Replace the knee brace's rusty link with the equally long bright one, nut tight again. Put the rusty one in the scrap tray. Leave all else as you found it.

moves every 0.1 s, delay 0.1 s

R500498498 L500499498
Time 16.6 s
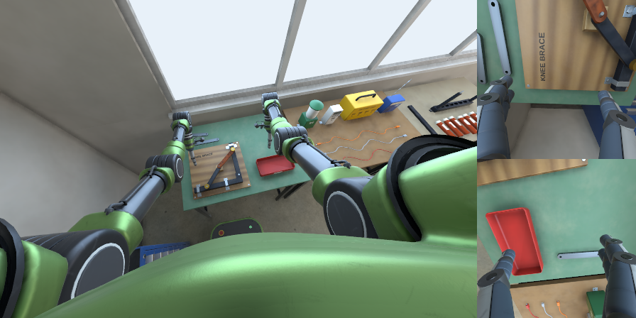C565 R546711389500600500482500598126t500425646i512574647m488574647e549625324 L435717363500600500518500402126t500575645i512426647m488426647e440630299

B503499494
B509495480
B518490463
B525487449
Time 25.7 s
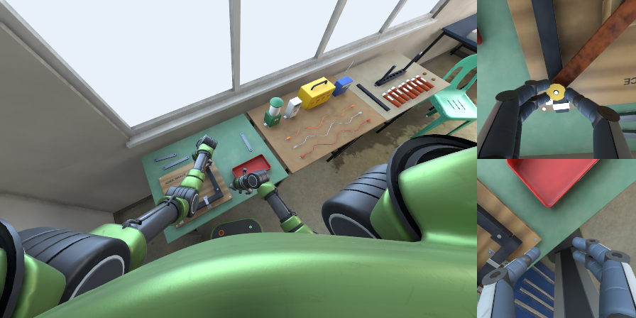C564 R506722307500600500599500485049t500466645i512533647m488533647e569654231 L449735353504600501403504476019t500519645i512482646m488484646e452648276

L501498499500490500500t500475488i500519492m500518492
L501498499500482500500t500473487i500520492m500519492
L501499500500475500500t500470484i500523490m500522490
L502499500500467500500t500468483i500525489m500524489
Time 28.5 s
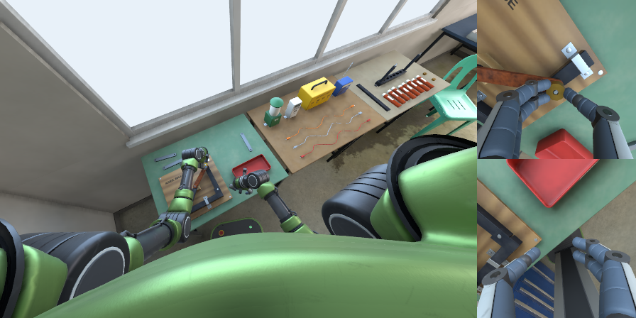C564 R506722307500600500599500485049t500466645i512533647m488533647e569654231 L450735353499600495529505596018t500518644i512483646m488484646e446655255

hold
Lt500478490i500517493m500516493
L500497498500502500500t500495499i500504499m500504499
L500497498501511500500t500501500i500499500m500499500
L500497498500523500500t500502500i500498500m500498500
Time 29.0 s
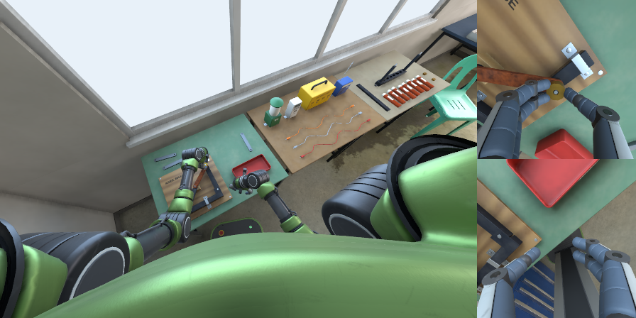C564 R506722307500600500599500485049t500466645i512533647m488533647e569654231 L450735353499600496533505594021t500520645i512482647m488483646e446655255

L500498499500540500500t500502500i500497500m500496500
L500499499500553500500t500504500i500494500m500493500
L500499500501562499500t500507500i500493500m500490500
L500499500501565499500t500507500i500494500m500493500
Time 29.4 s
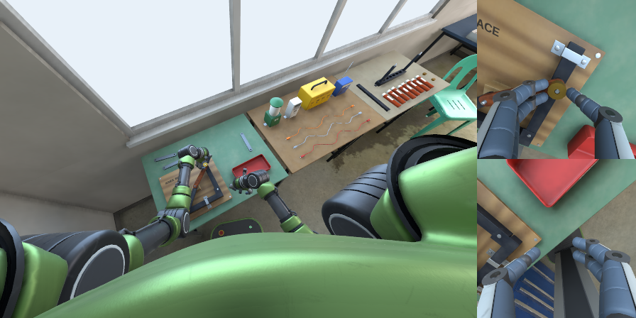C564 R506722307500600500599500485049t500466645i512533647m488533647e569654232 L449735353496600496578505562032t500525645i512477646m488477646e444654261

L500498501501566499500t500504500
L501498500500566499500t500501500
L501498499500566499500t500499500
L501498499500566499500
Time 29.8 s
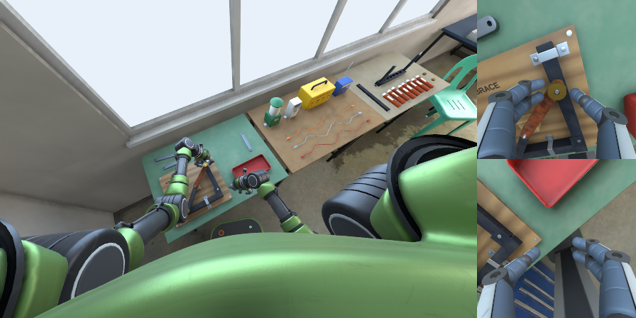C564 R506722307500600500599500485049t500466645i512533647m488533647e569654231 L449735353495600501599505488039t500529645i512473647m488473646e442649273

L501499499500566500500
L501498499500566500500
L500498499499565500500
L500498499499565500500
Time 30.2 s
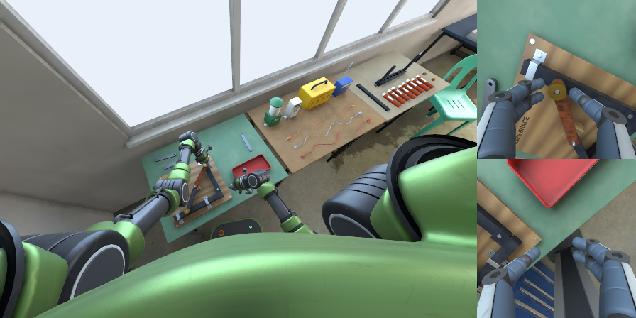C564 R506722307500600500599500485049t500466645i512533647m488533647e569654231 L449734353497600504561505421038t500529645i512473647m488473646e444643285

L500499499499565500500
L501499498500566500500
L501499498500566500500
L501499498500566500500
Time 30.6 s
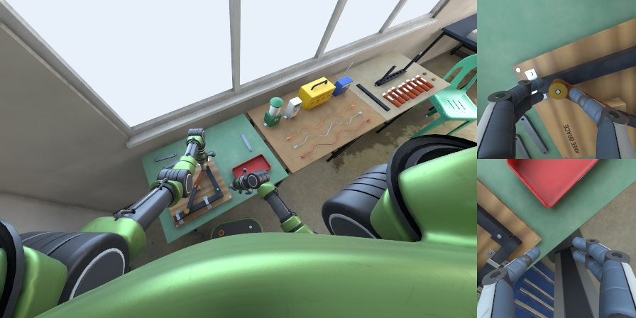C564 R506722307500600500599500485049t500466645i512533647m488533647e569654231 L449734353501600505486505401038t500529645i512473647m488473646e448639290

L500499498500566500500
L500499499500565501500
L499500498500565501500
L500500499500566501500
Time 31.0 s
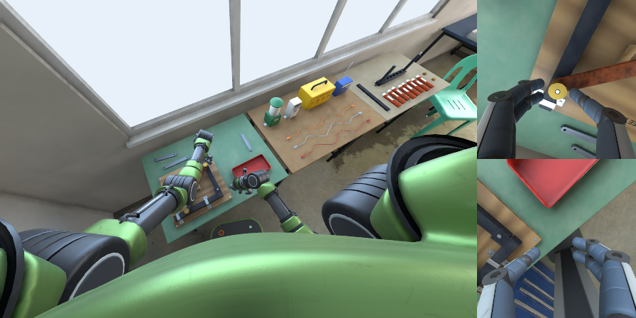C564 R506722307500600500599500485049t500466645i512533647m488533647e569654231 L450735353504600503420505441038t500529645i512473647m488473646e452644283

L499500498500566500500
L500500498501566500500
L499500498501565500500
L500500498501565500500
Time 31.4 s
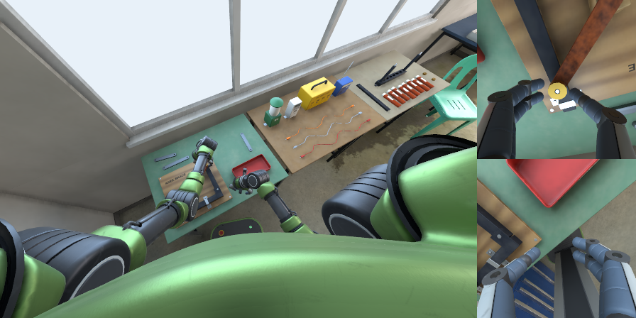C564 R506722307500600500599500485049t500466645i512533647m488533647e569654231 L450735353506600499401506516038t500529645i512473647m488473646e451651270

L500499499501566501500
L499500499501565500500
L499500499501563500500
L499500499502559500500
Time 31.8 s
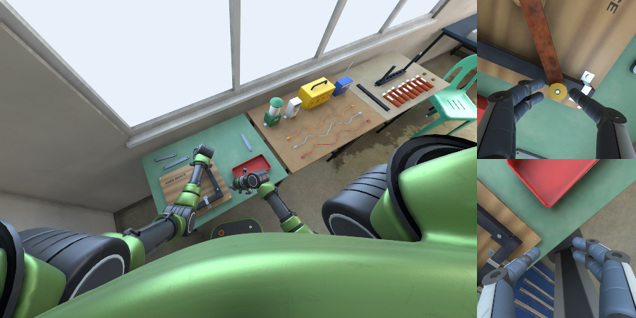C564 R506722307500600500599500485049t500466645i512533647m488533647e569654231 L450735353503600495442506581038t500529645i512473647m488473646e449654259

L499499500502544500500
L499499501502525500500
L499499500
hold
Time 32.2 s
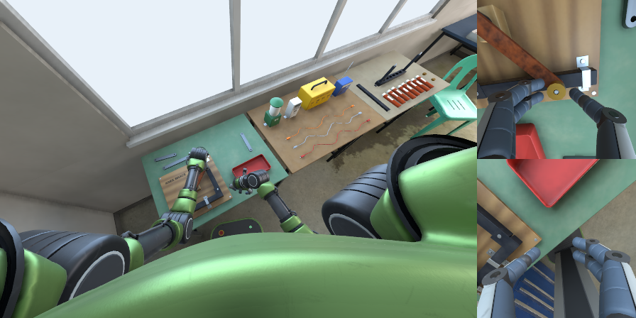C564 R506722307500600500599500485049t500466645i512533647m488533647e569654232 L449735353501600496477504597038t500529645i512473647m488473646e447655255

hold
Lt500499500i500502500m500501500
Lt500495500i500505500m500504500
hold
Lt500495500i500505500m500504500
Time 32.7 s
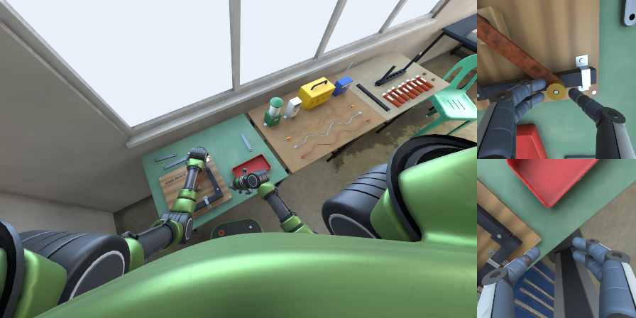C564 R506722307500600500599500485049t500466645i512533647m488533647e569654231 L449735353501600496477504597032t500525645i512477647m488476646e447655255

Lt500495500i500505500m500504500
Lt500495500i500505500m500504500
Lt500495500i500505500m500504500
Lt500501500i500505500m500504500
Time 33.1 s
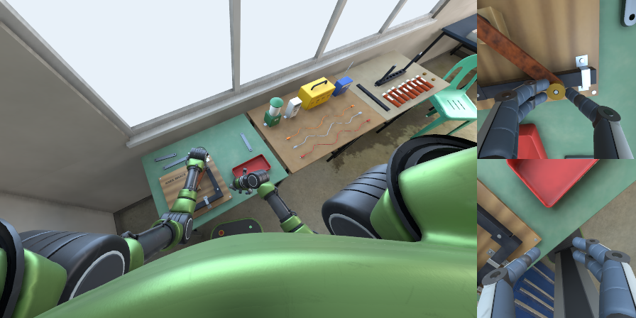C564 R506722307500600500599500485049t500466645i512533647m488533647e569654231 L449735353501600496477504597023t500521646i512482647m488480646e447655255

Lt500501500i500500499m500504500
Lt500496499i500502499m500501500
Lt500485495i500509497m500507498
Lt500478491i500515495m500513495
hold
L500499498500492500500t500479491i500516494m500515494
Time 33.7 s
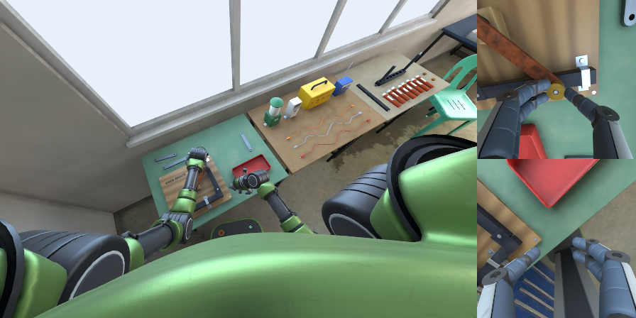C564 R506722307500600500599500485049t500466645i512533647m488533647e569654231 L449735353502600496477504597019t500519645i512483646m488482646e447655255

L500499497500481500500t500482493i500514495m500513495
L500499497500465500500t500481492i500516494m500514495
L501500497499450501500t500478490i500517493m500516494
L501500497499439501500t500475488i500519492m500517493
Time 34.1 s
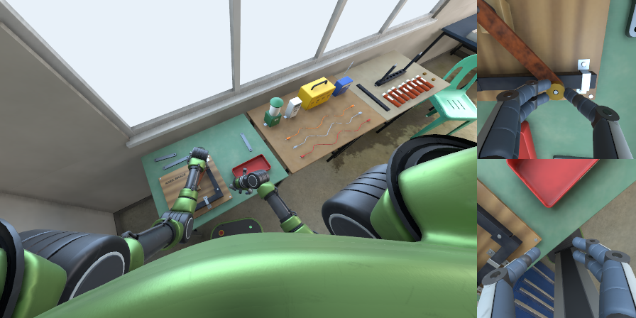C564 R506722307500600500599500485049t500466645i512533647m488533647e569654231 L449735353503600496453505588019t500519645i512484646m488483646e448655257

L501499497500434501500
L501499497500433501500
L501499497500433501500
L501499498499434501500
